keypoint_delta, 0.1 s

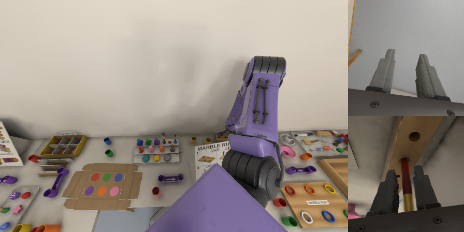R 413 687 444, 40 89 21, -46 0 89, 25. L -558 605 -240, 0 100 0, 21 0 -98, 33. Base. Head -38 48. Camera 766, 0 74 67, 100 0 0

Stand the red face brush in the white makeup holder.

R500500500488500522511500478 L500500500 B500500500 E501500
